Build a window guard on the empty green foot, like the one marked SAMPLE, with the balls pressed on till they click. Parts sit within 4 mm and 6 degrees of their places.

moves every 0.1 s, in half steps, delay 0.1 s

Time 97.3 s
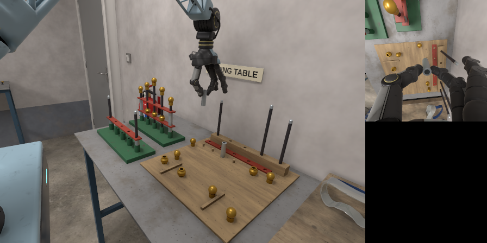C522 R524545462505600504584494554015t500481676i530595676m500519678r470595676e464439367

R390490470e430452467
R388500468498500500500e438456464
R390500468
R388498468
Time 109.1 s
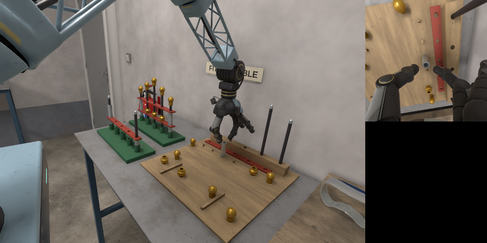C522 R549590440506600503588494547035t500470676i530625657m500528678r470624657e481452371

R500546502
R500538502
R500520498500502500500
hold
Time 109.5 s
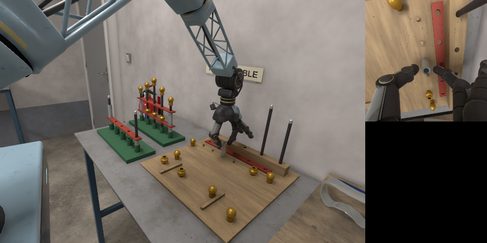C522 R549598441505600503588494547035t500470676i530625657m500528678r470624657e483457373

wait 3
R500500500
hold
hold
Rt500504500m500496500
Rt500505500m500495500
Rt500505500m500495500
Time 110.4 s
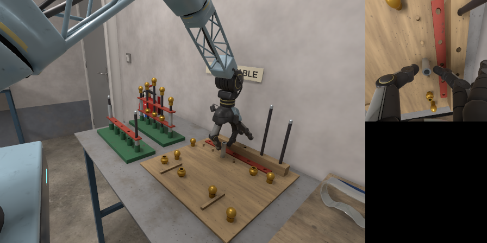C522 R549599440505600503589494546031t500472676i530625657m500526678r470624657e483457373

Rt500505500m500494500
Rt500505500m500495500
Rt500505500m500494500
Rt500505500m500494500
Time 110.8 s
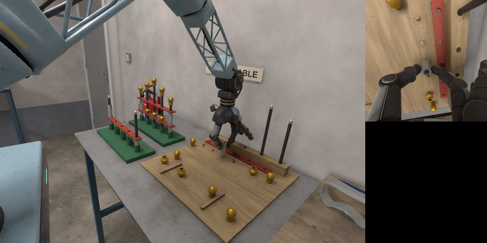C522 R549599440505600503589494546019t500477676i530625657m500520678r470624657e483457373

Rt500501499m500498499
Rt500503498i500498502m500494497r500498502
Rt500506498i500493506m500490496r500494505
Rt500508497i500493506m500488495r500493506
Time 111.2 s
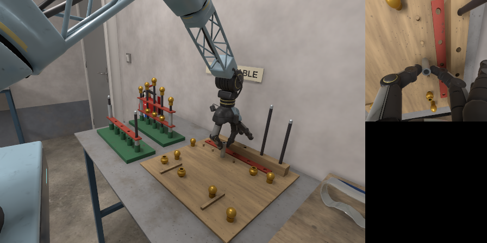C522 R549599440505600503589494546017t500478676i530624657m500518678r470624657e483457373

Ri500492506m500489496r500492506
Ri500492506m500489496r500492506
Ri500492506r500492506
Ri500492505r500492505
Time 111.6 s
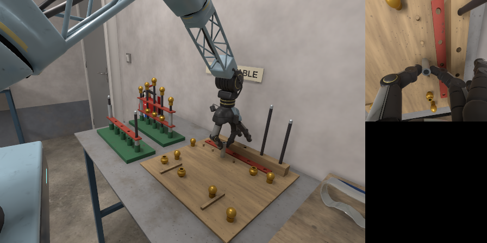C522 R549599440505600503589494546015t500479675i530615665m500517678r470615665e483457373

Ri500492505r500492505
Ri500492505r500492505
R500496500i500492505r500492505
R500478500r500492504
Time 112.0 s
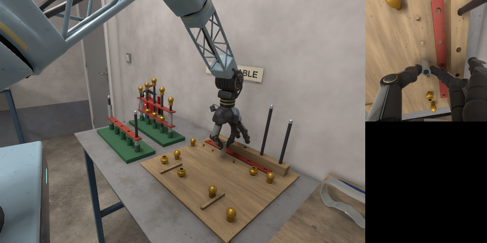C522 R549599440505600503589494546015t500479675i530605671m500517678r470605671e483457373

R496456498
R470438497i500499500r500495502
R441432498
R415434499500502500500
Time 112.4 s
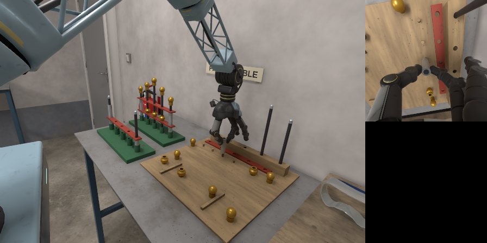C522 R548592440505600503589494546015t500479675i530599675m500517678r470597675e481452371

R405440496i500497501r500498501
R399446495498502500500
R399446495498502500500
R399446497498504500500i500498501
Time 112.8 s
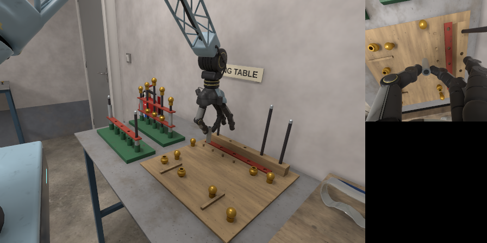C522 R529579440506600503589493545015t500479675i530597675m500517678r470595676e467440366

R399448497
R399448497500502502500
R399448497500502502500
R399448495e436462467
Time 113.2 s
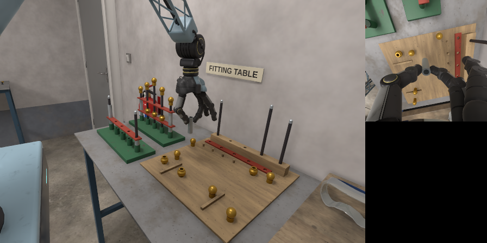C522 R509569439506600503590493543015t500479675i530595676m500517678r470594676e454430360

R397448495498502500500
R397450497498504500500
R399448497
R399450495498502502500
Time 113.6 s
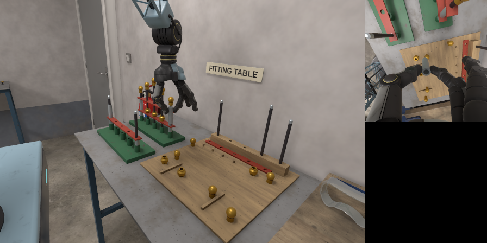C522 R486557438506600503591493541015t500479675i530595676m500517678r470594676e439421350

R397450495498502502500
R399456497
R407462496500502500500
R427474498500502500500
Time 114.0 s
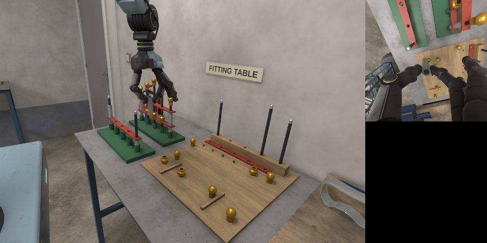C522 R465548438506600503592494540015t500479675i530595676m500517678r470594676e431416342

R449486497
R476496499
hold
hold
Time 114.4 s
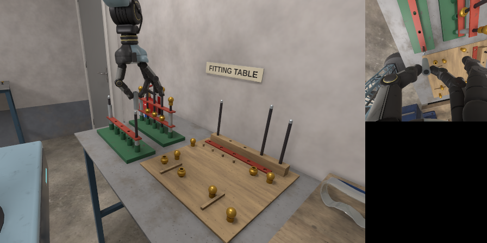C522 R456545437506600503592493539015t500479675i530595676m500517678r470594676e428415340

R500498500
hold
hold
hold
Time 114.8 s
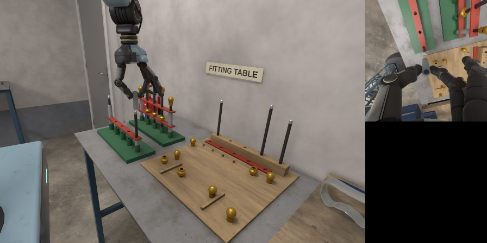C522 R456545437506600502592494539015t500479675i530595676m500517678r470594676e428415340

R495504513
R490510523
R489514525
R492514517
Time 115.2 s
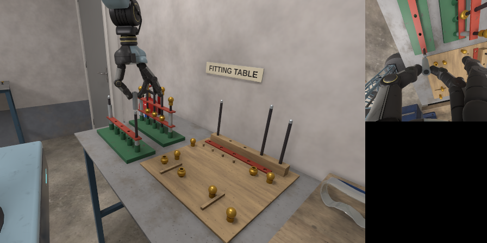C522 R455547440506600502592494539015t500479675i530595676m500517678r470594676e428416342

R497514506
R500516502
R500522500
R500530498
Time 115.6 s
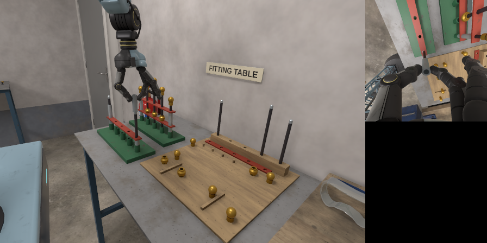C522 R454550442506600502592494539015t500479675i530595676m500517678r470594676e428418346

R500544498
R500556498
R500562500
R500562500
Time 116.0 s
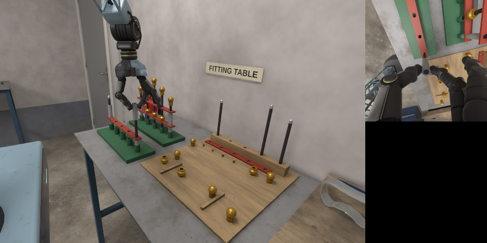C522 R454561442506600502592494539015t500479675i530595676m500517678r470594676e428421351

R500562498
R500560498
R500554498
R500546500
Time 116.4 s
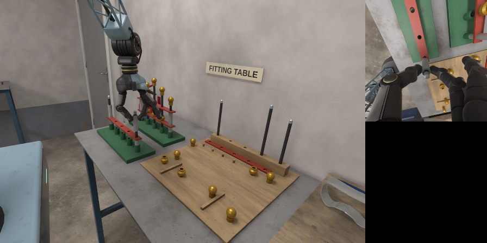C522 R454572442506600502592494539015t500479675i530595676m500517678r470594676e428425356

R500534500
R500522500
R500510498
hold
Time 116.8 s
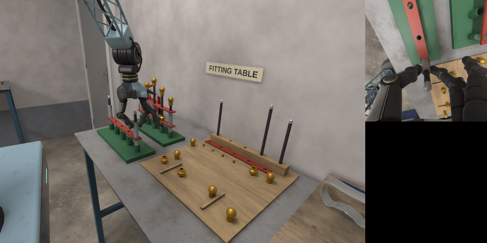C522 R454579442506600502592494539015t500480675i530595676m500517678r470594676e428428361

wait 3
Rt500504499m500494498
Rt500501500m500499500
Rt500499500m500501500
Rt500499500
Rt500499500m500500499
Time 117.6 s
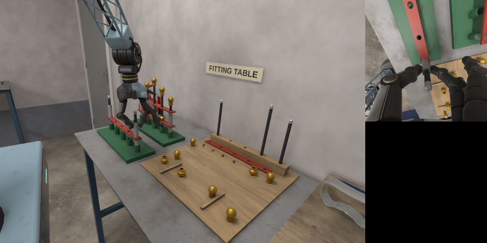C522 R454579442506600503592494539017t500479675i530595676m500519678r470594676e428428361

Rt500498500m500501500
Rt500494500i500502499m500505500r500502499
Rt500492500i500515492m500509500r500515492
Rt500494500i500519489m500507500r500520489
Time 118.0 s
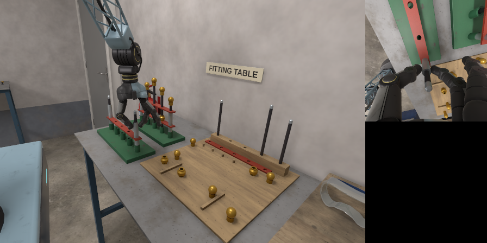C522 R454579442506600502592494539021t500476676i530595676m500521678r470594676e428428361

Ri500521486r500520488
Ri500515489m500501500r500515489
Ri500510492r500510492
Ri500506495r500506494
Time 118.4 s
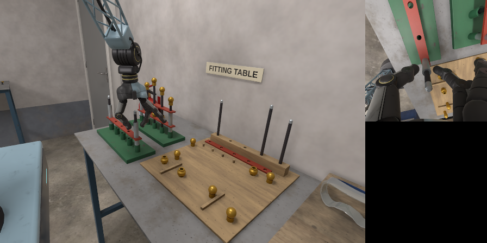C522 R454579442506600502592494539034t500471676i530618662m500528678r470618663e428428361

Rr500504497
hold
R500500500
hold
R500496500t500498500m500502500
R500480500t500494500m500505500
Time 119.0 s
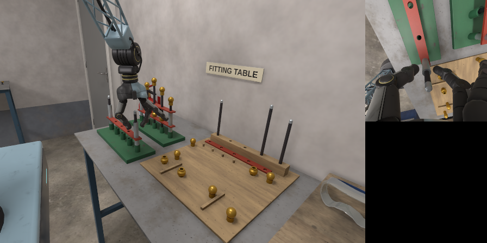C522 R454579442506600502592494539034t500470676i530624657m500528678r470625657e428428361

R502458500m500505500
R504432498500502500500
R508412495500504500500
R517402490500508500500e496464446
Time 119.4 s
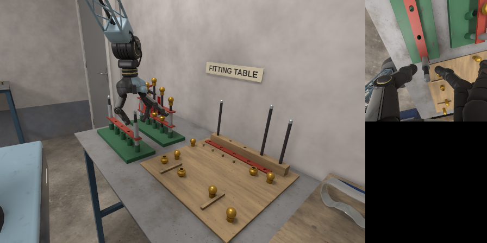C522 R454572442506600502592494538044t500465676i530624657m500532678r470625657e428425357

R531408485500514502500
R549454473498524502500
R565508465498530502500
R566558463498530500500
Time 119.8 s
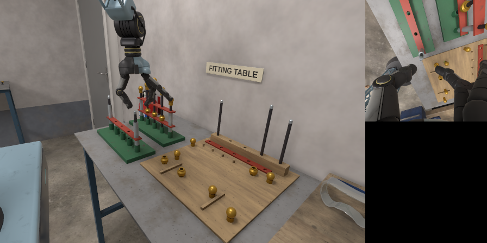C522 R461555437505600502596494526045t500465676i530624657m500533678r470625657e430419347

R561578467498528500500
R553588470498526500500
R551590472500524500500
R549590473502522500500
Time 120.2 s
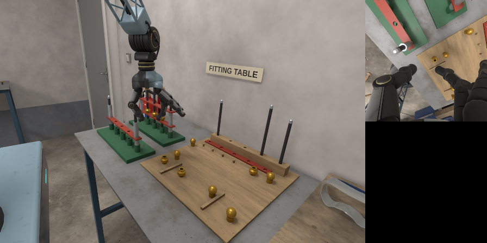C522 R472569432505600500599495509045t500465676i530624657m500533678r470625657e433422353

R547590473502522500500
R546588475500522500500
R538582478500518500500
R527564485500512500500
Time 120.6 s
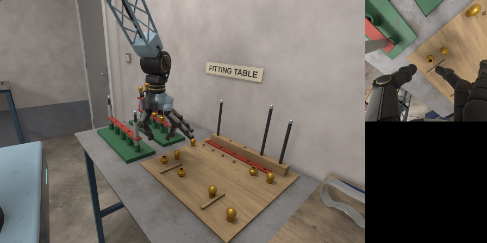C522 R482587426504600499600496494045t500465676i530624657m500533678r470625657e439430363

R515544490502506500500
R508522495502504500500
R502508498
hold
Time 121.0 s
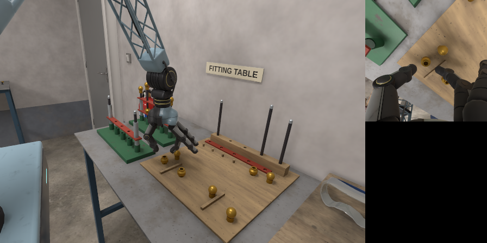C522 R486597424504600499599496487045t500465676i530624657m500533678r470625657e443435368

hold
hold
hold
R500512500
R500528500
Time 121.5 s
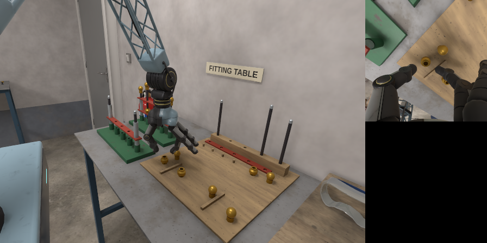C522 R486597424504600500599496487045t500465676i530624657m500533678r470625657e443435368

R500542500
R500546502
R500540500
R500530500
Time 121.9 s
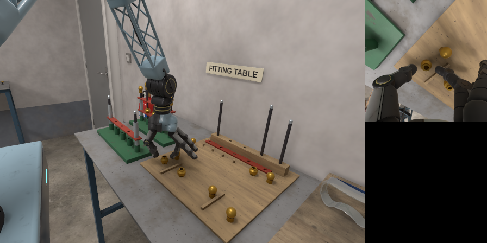C522 R485606424504600499599496487045t500465676i530624657m500533678r470625657e445441373

R500516498
R500506498
hold
hold
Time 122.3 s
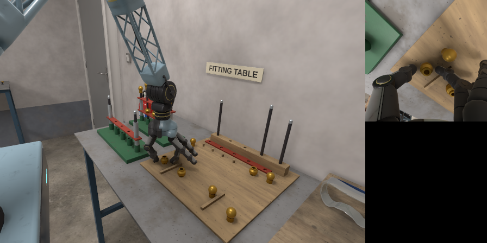C522 R485609424504600500599496487045t500465676i530624657m500533678r470625657e446442374

hold
Rt500503500m500497500
Rt500505500m500495500
hold
Rt500505500m500495500
Rt500504500m500495500
Rt500504500m500495500
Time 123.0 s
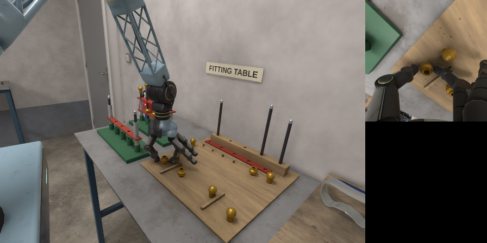C522 R486609424504600500599496487035t500469676i530624657m500528678r470625657e446442374

Rt500504500m500495500
Rt500504500m500499500
Rt500502500m500496499
Rt500506498i500495504m500489496r500496503
Rt500510497i500493506m500482494r500493506
